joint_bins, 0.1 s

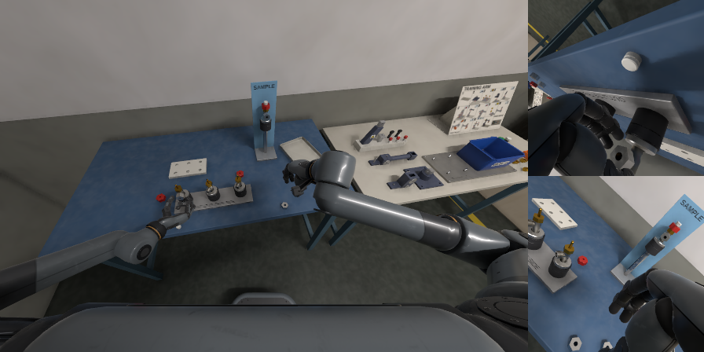R joints 26 60 -49 139 28 -72 54, 463 -99 212, 0 1 -100, 93 37 0, 43, tips 17 17 123, 26 77 124, 6 76 124, -13 40 67. L joints -5 78 -45 99 -112 -25 57, 481 336 87, 98 18 0, -15 81 57, 35, tips 17 -21 123, 26 -73 124, 6 -73 124, -13 -41 67. Torso joints 799. Base. Head 0 52. Camera 126 0 697, 62 0 -79, 0 -100 0

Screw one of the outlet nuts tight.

128 128 128 128 128 128 128 114 128 128 128 128 128 128 128 128 128 128 128 128 137 124 118 115 112 103 171 93 128 128 128 128 128 128 128 128 128 128 128 128 128 128 128 128 128 128
